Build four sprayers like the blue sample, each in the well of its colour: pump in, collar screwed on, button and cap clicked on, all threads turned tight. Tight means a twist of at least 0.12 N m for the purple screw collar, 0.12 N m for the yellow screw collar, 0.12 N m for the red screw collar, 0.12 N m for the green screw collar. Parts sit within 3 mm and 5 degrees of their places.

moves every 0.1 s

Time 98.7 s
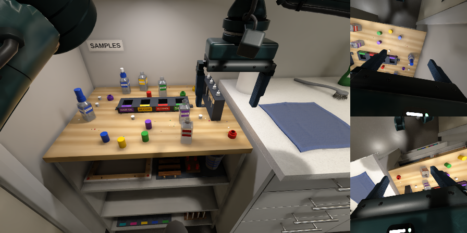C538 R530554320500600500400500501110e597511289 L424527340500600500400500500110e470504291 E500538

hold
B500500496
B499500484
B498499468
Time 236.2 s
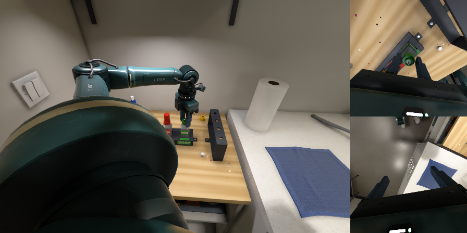C538 R597554249500600500450500587110e604511175 L513615376500600500553500415038e444552348 E560538

L500500500500444500500
L500500500500444500500
L500500500501445500500
L500500500501445500500
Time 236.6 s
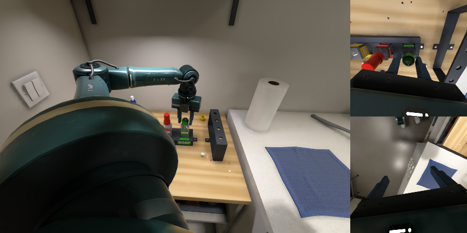C538 R597554249500600500450500587110e604511175 L513615376500600500598500481038e444552348 E560538

L500500500501444500500
L500500500500444499500
L500500500500444499500
L499500500500444500500
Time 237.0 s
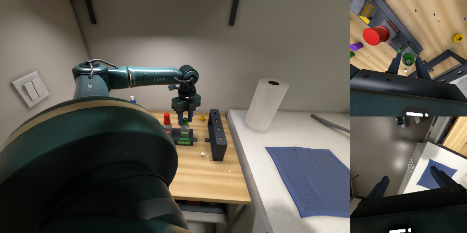C538 R597554249500600500450500587110e604511175 L513615376500600500581500559038e444551348 E560538

L500500500500445500500
L500500500501451500500
L500500500501459500500
L500500500500470500500
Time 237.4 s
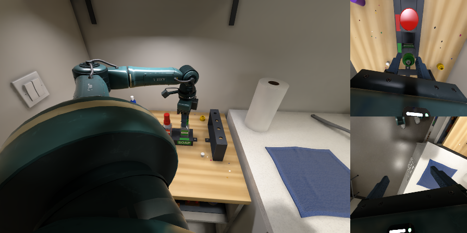C538 R597554249500600500450500587110e604511175 L513615376500600500522500597038e444551348 E560538

L500500500500481500485
L500500500500491500500
hold
hold
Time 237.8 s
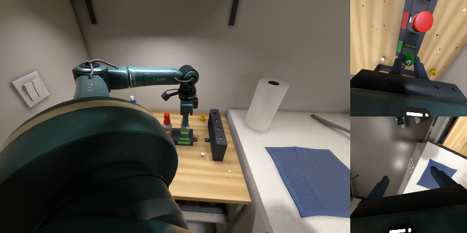C538 R597554249500600500450500587110e604511175 L513615376500600500505500600029e444552348 E560538

hold
hold
L500500500500514500500
L500500500500530500500
L500500500500543500500
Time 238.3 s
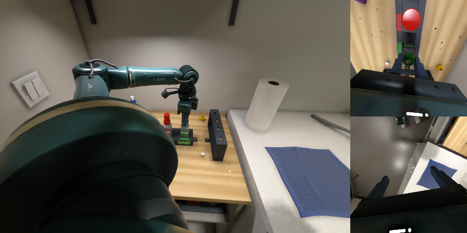C538 R597554249500600500450500587110e604511175 L513615376500600500533500594029e444551348 E560538

L500501500500551500500
L500501500500556500500
L500501500499557501500
L500501500499557501500
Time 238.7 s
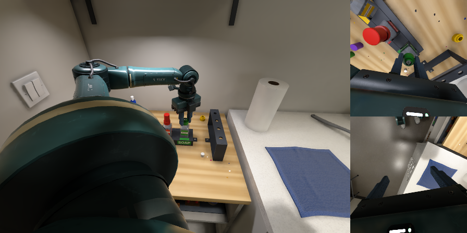C538 R597554249500600500450500587110e604511175 L513615376500600500591500541029e444551348 E560538

L500501500500557501500
L500501500500557500500
L499501500499557500500
L499501501499557501500
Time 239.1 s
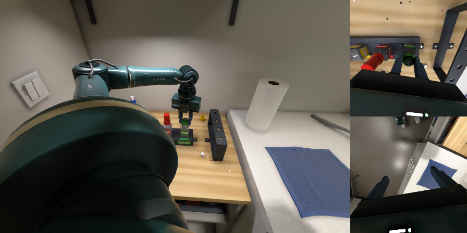C538 R597554249500600500450500587110e604511175 L513616376501600500591499459029e444551348 E560538

L499501500500557501500
L499501500500557501500
L499501500500557501500
L500500501500557501500
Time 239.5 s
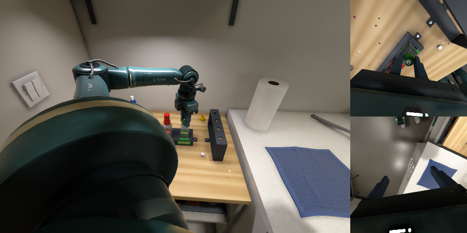C538 R597554249500600500450500587110e604511175 L513616376500600500531500405028e444551348 E560538

L500500501500557500500
L500500501500557500500
L500501501500557500500
L500500500500557500500
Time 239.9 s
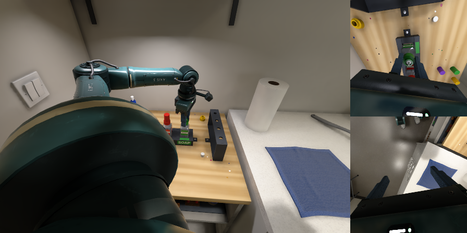C538 R597554249500600500450500587110e604511175 L513616376500600499450500414028e444552348 E560538

L500500500500557500500
L500501501500558500500
L500500501500558500500
L500500500500557500500
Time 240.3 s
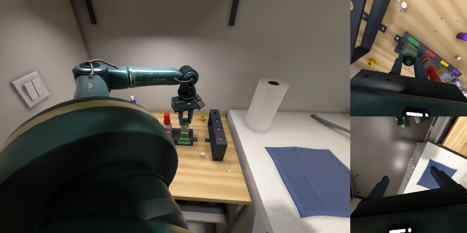C538 R597554249500600500450500587110e604511175 L513616376500600500402500481028e444551348 E560538

L500501500500557500500
L500501500500557501500
L500500500500556501500
L500500500500550500500
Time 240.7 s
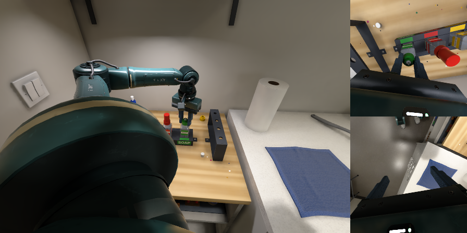C538 R597554249500600500450500587110e604511175 L513616376500600500419500559028e444552348 E560538

L499501501500542500500
L499501501500530500500
L500500500500519501510
L500500500501509501500
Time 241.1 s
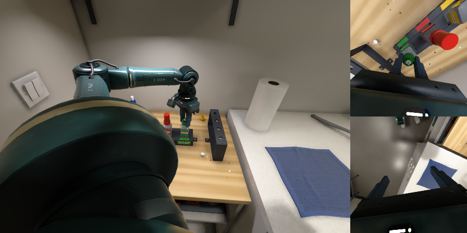C538 R597554249500600500450500587110e604511175 L513616376500600500448500585034e444552348 E560538

hold
L499500500500500500500
L500500500500497500500
L500500500500481500500
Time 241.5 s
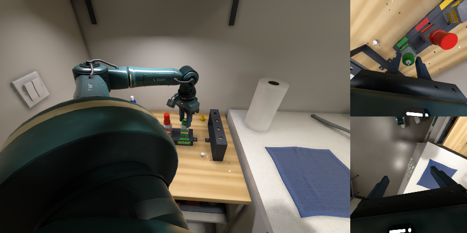C538 R597554249500600500450500587110e604511175 L513616376500600500444500583038e444551348 E560538

L500500500500462500500
L500500500500451500500
L500500500501446499500
L500500500501444499500
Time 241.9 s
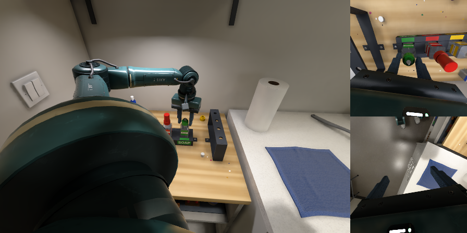C538 R597554249500600500450500587110e604511175 L513616376500600501403500525038e444551348 E560538

L500500500500444500500
L500500500500444500500
L501500500500444500500
L500500500500445500500
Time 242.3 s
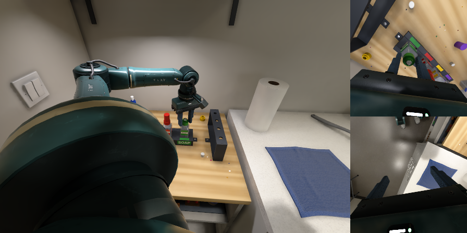C538 R597554249500600500450500587110e604511175 L513616376500600500416500446038e444552348 E560538

L500500500501444499500
L500500500501444500500
L500500500500444500500
L500500501500444499500
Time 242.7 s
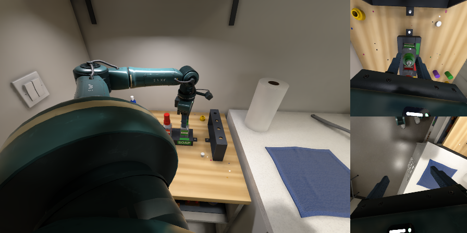C538 R597554249500600500450500587110e604511175 L513616376500600500473500404038e444552348 E560538

L500500500501444500500
L500500499501444500500
L501500500501445500500
L500500500500445500500
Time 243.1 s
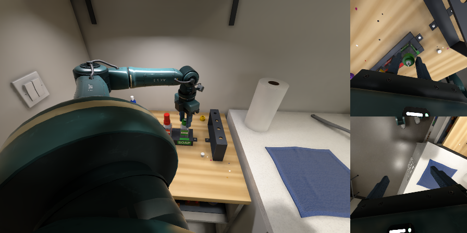C538 R597554249500600500450500587110e604511175 L513616376500600500560500420038e444552348 E560538

L500500500500444499500
L500500500501444499500
L500500500501444500500
L500500500500444500500
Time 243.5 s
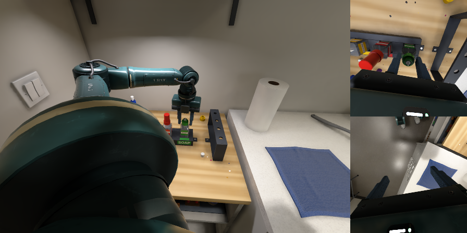C538 R597554249500600500450500587110e604511175 L513616376500600500599500490038e444551348 E560538

L500500500500444500500
L500500500500444500500
L500500500500444500500
L500500500501444500500
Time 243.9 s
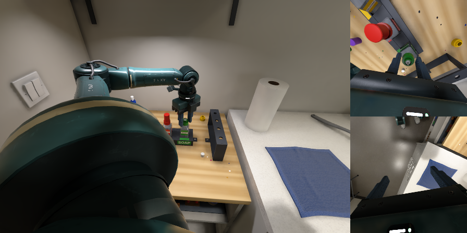C538 R597554249500600500450500587110e604511175 L513616376500600500575500566038e444552348 E560538

L500500500501445500500
L500501500500451499500
L500500500500459499500
L499500500500471500500
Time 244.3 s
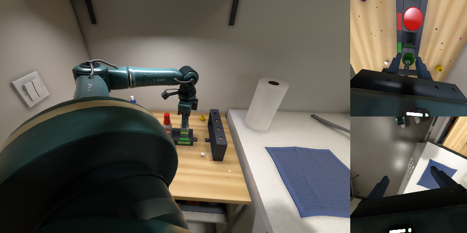C538 R597554249500600500450500587110e604511175 L513616376500600500518500598038e444551348 E560538

L500500500500482500485
L500500500500491500500
hold
hold
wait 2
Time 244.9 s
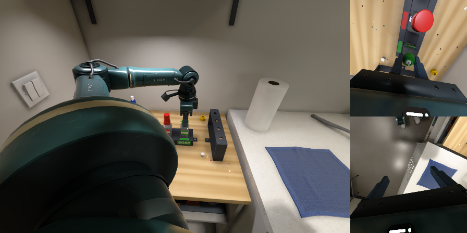C538 R597554249500600500450500587110e604511175 L513616376500600500506500600029e444552348 E560538

L500500500500514500500
L500500500500531500500
L500500500500545501500
L500500500500554501500
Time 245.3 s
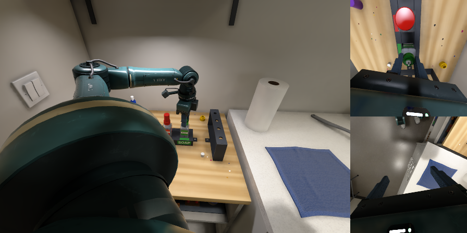C538 R597554249500600500450500587110e604511175 L513616376500600500544500590029e444552348 E560538

L499500501500558500500
L499500500500559500500
L500500500500560501500
L500501500500560501500
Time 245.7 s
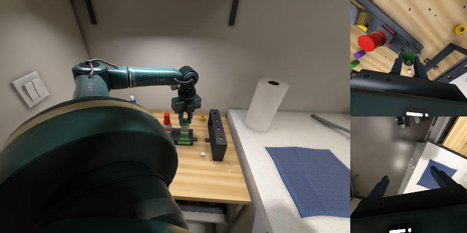C538 R597554249500600500450500587110e604511175 L513616376500600500597500525028e444551348 E560538

L499500500499559501500
L499500500500559501500
L499501500500560501500
L500500500500560500500
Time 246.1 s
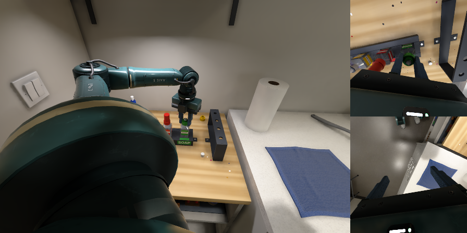C538 R597554249500600500450500587110e604511175 L513616376500600500587500451028e444552348 E560538

L500500501499559500500
L500500501500559501500
L500500500500559501500
L500500500500560500500
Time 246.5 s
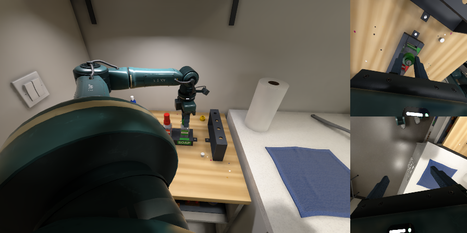C538 R597554249500600500450500587110e604511175 L513616376500600500508500400028e444552348 E560538

L500500500500560500500
L500500500500559500500
L500500501500559500500
L500500501500560500500
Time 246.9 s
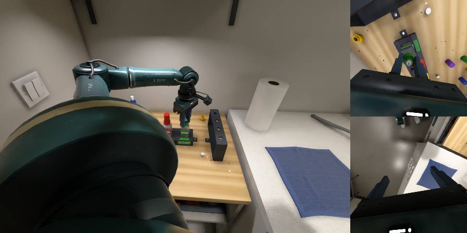C538 R597554249500600500450500587110e604511175 L513616376500600500428500430028e444551348 E560538

L500500501500560500500
L500501500500559501500
L500501500500559501500
L500500500500559500500
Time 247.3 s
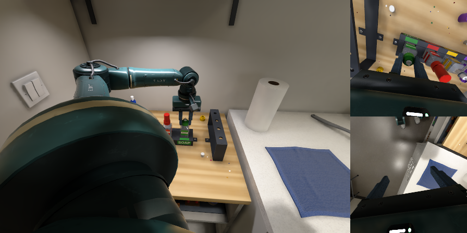C538 R597554249500600500450500587110e604511175 L513617376500600500401500510028e444552348 E560538

L500500500499553500500
L499500500500544501500
L499500500500532501500
L499500500500521501500
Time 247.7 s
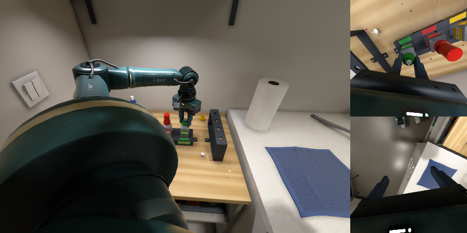C538 R597554249500600500450500587110e604511175 L513617376501600500426500568029e444551348 E560538

L499500500500510501500
hold
hold
L500500500500501500490
hold
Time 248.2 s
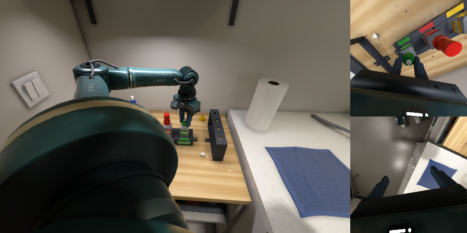C538 R597554249500600500450500587110e604511175 L513617376500600500433500574028e444552348 E560538

hold
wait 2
L499500500500502500500
L499500500500504500500
L499500500500506501500
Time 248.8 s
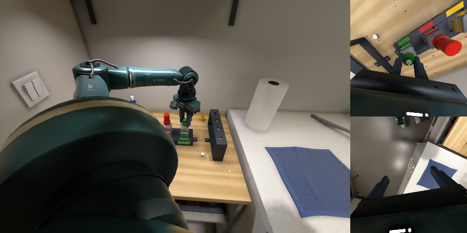C538 R597554249500600500450500587110e604511175 L513617376501600500435501576028e444551348 E560538

L500500500500507501500
hold
hold
L499500500501502500513
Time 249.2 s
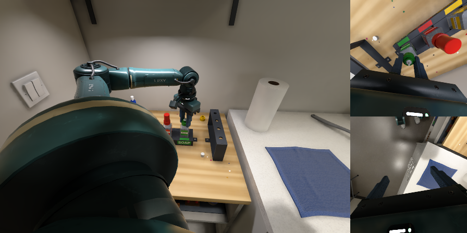C538 R597554249500600500450500587110e604511175 L513617376500600500438500578029e444552348 E560538

hold
hold
hold
L500499500
L500490500
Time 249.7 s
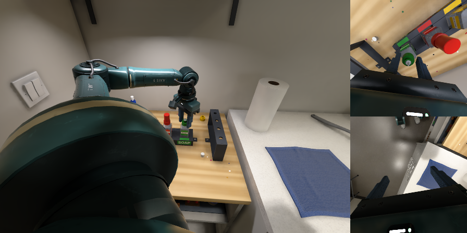C538 R597554249500600500450500587110e604511175 L513617376500600500439500579041e444551348 E560538

L501479500
L501467501499498500500
L503462503499493500503
L508466511499478501500
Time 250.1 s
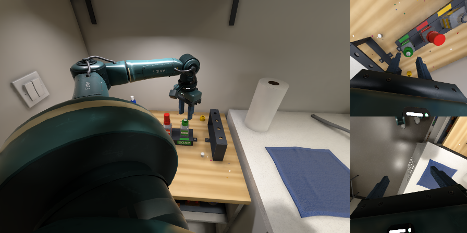C538 R597554249500600500450500587110e604511175 L514604377500600500436500577044e444550348 E560538

L513476518497463502500
L517490523496454502500e539530510
L519502524496451502500e535511509
L519509525496450501500e531506507
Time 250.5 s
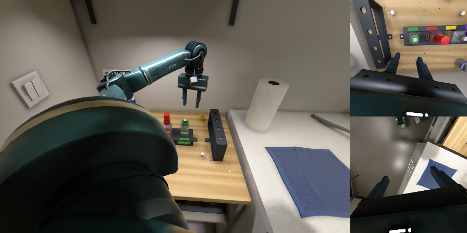C538 R597554249500600500450500587110e604511175 L520598386499600494403500525044e458562352 E560538

L519514525496450500500e531509505
L520519525496450500500
L521522526497450499500
L521526526498451498500
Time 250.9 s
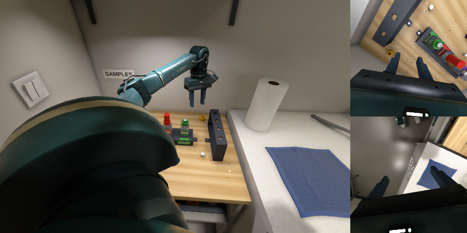C538 R597554249500600500450500587110e604511175 L528604395504599489408500461044e471566353 E560538

L520528527498451497500
L520532528498450497500
L520534527499452497500
L517534523500460497500
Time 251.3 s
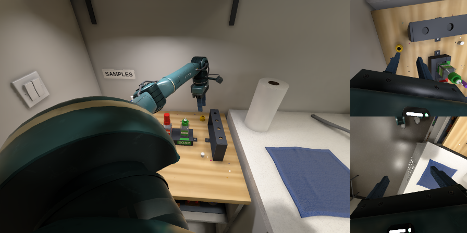C538 R597554249500600500450500587110e604511175 L538618408516598493465499406044e483569352 E560538

L512531518501469497500
L506523511501481498500
L502516506501492499500
L501508502
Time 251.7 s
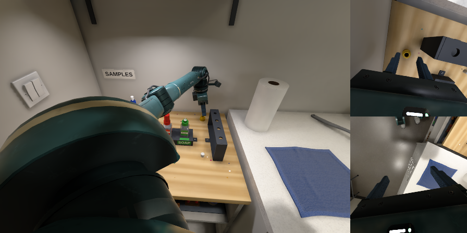C538 R597554249500600500450500587110e604511175 L541628413521598498495499400044e488572351 E560538

hold
hold
hold
L500500501500499500500
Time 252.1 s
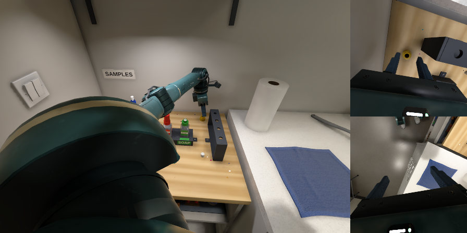C538 R597554249500600500450500587110e604511175 L541628413521598499495500400044e488572351 E560538

hold
L500500500500500500500
hold
L500502500
L500509501
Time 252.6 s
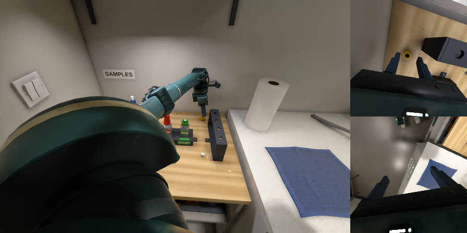C538 R597554249500600500450500587110e604511175 L541629413521598499496500400044e488572351 E560538

L499517503
L499521503
L500521501
L500516500
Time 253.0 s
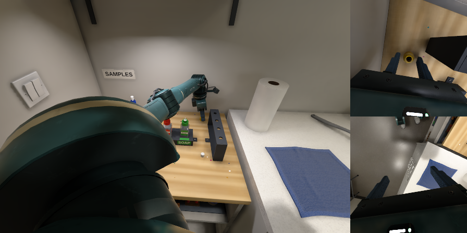C538 R597554249500600500450500587110e604511175 L541638414521598499496500400044e492573350 E560538

L500510500
L500505500
hold
hold
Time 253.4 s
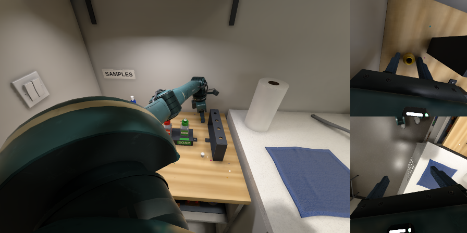C538 R597554249500600500450500587110e604511175 L541640414521598499496500400044e494573350 E560538

L500500500500500500481
hold
hold
hold
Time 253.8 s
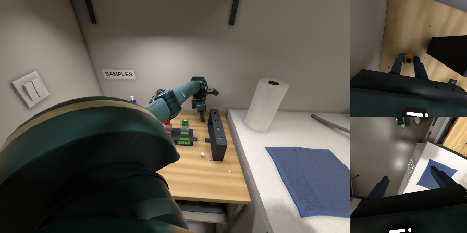C538 R597554249500600500450500587110e604511175 L541640414521598499496500400029e494573350 E560538

hold
hold
L500489500
L498478499500497500500
L491470497500487500500
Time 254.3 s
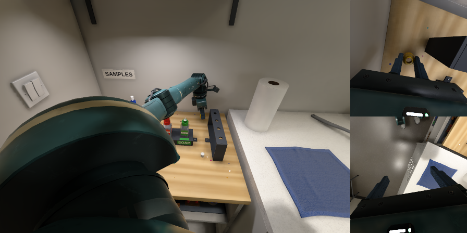C538 R597555249500600500450500587110e604511175 L540634414521598500500500400029e490573350 E560538

L485468494500477500500e457506502
L478469491500466500500
L473472488500457500500
L470475486500451500500
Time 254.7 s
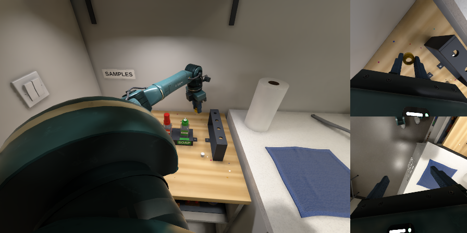C538 R597554249500600500450500587110e604511175 L530621409518598511551501414029e470574351 E560538

L468479485500449500500
L467482485500449500500e463485496
L467484485500449499500e467483495
L466486484500448499500
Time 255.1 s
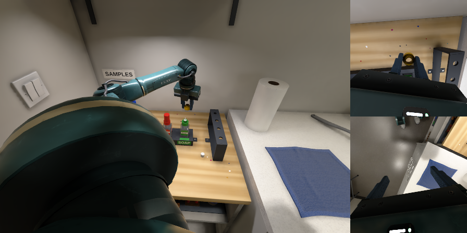C538 R597555249500600500450500587110e604511175 L516613403506598521596500472029e453568349 E560538

L466488484500448500500
L468489485500451500500
L471490486500456500500e483446499
L472491485500457500500e490430497
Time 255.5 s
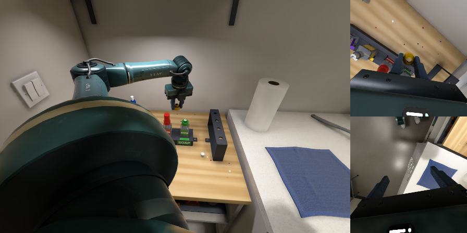C538 R597554249500600499450500587110e604511175 L503609396491598520592500540029e443551348 E560538

L470491484500453499500
L467491483500450499500
L466492482500449499500
L467493481500448499500
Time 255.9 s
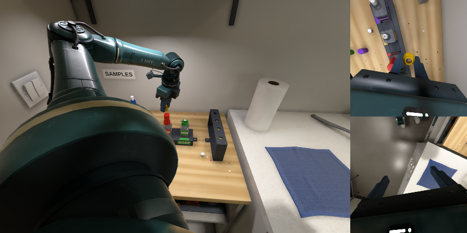C538 R597554249500600500450500587110e604511175 L489606389481598509542499591029e441528344 E560538

L467494480500448500500
L469496481500451500500
L473498484500457500500
L479500487500465500500
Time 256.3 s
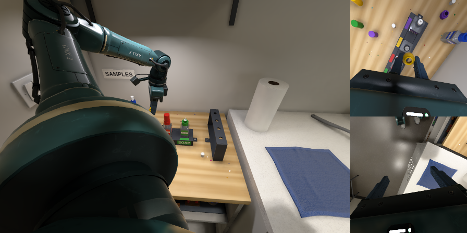C538 R597554249500600500450500587110e604511175 L476604381480598495475499597029e438518338 E560538

L486502491500475500500
L492503495500485500500
L496502498
hold
